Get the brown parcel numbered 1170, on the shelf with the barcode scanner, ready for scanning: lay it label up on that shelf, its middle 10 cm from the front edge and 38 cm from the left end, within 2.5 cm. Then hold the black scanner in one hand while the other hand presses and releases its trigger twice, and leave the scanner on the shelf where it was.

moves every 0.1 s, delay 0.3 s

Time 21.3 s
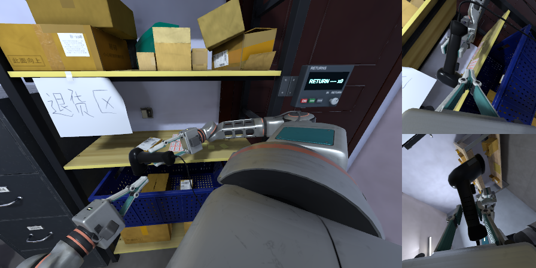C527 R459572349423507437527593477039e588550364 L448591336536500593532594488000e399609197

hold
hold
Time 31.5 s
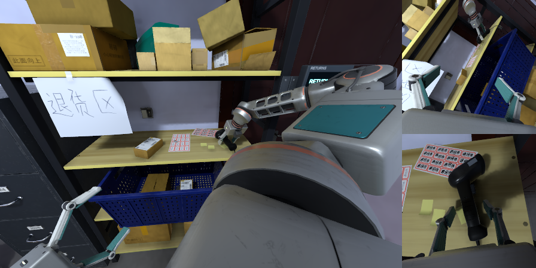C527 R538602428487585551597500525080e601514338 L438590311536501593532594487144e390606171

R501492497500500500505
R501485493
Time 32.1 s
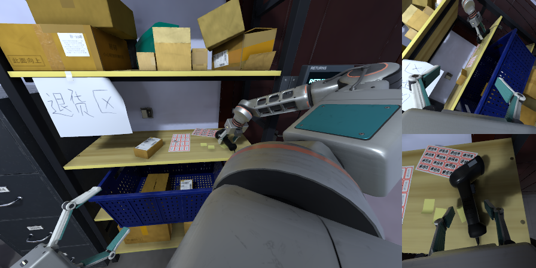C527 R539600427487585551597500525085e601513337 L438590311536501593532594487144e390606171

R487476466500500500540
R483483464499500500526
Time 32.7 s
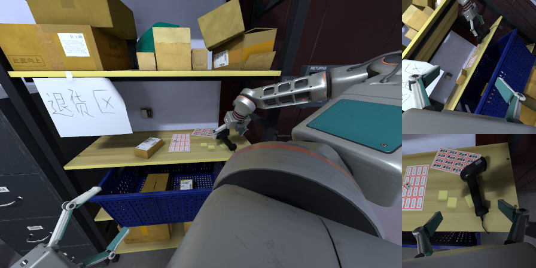C527 R534586413487585552597500525144e604507326 L438591311536500593532594487144e390606171

Re502503500
R499500499
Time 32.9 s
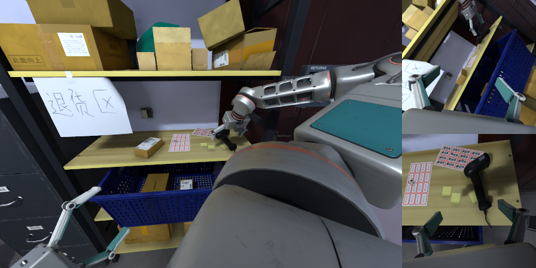C527 R532584408487585551597500525144e605507325 L438590311536501593532594487144e390606171

hold
hold
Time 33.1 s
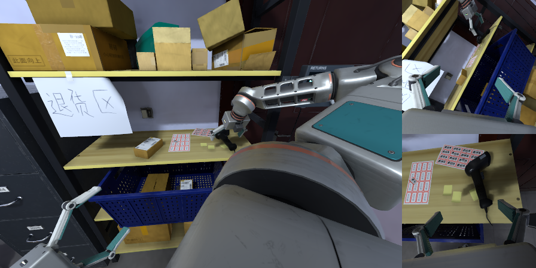C527 R531584407487585551597500525144e606508324 L438590311536501593532594487144e390606171

hold
hold
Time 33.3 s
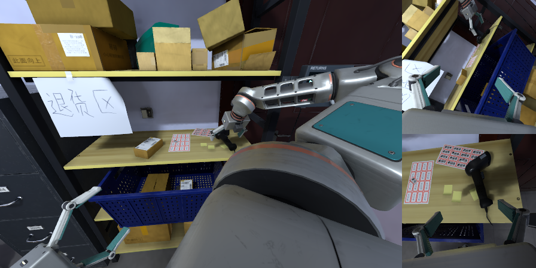C527 R531584407487585551597500525144e606508324 L438590311536501593532594487144e390606171

hold
hold
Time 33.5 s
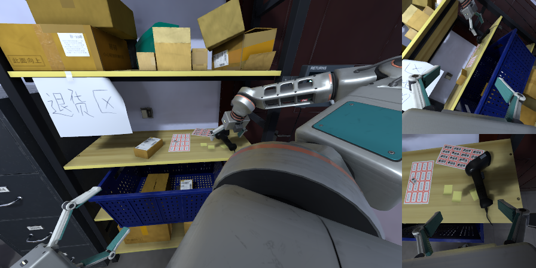C527 R531584407487585551597500525144e606508324 L438590311536501593532594487144e390606171

hold
hold
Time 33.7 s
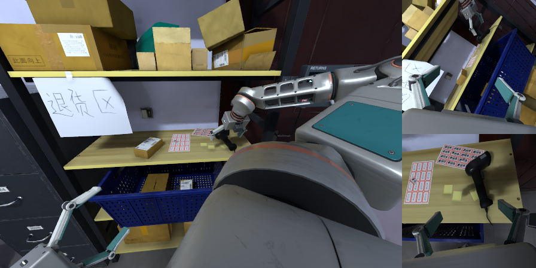C527 R531584407487585551597500525144e606508324 L438590311536501593532594487144e390606171

hold
hold
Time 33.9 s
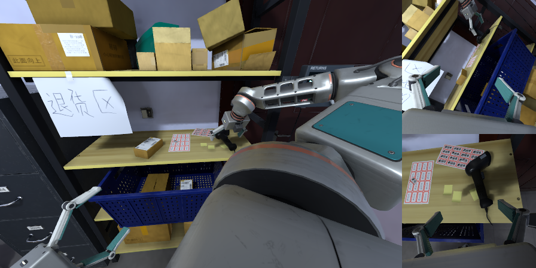C527 R531584407487585551597500525144e606508324 L438590311536501593532594487144e390606171

done
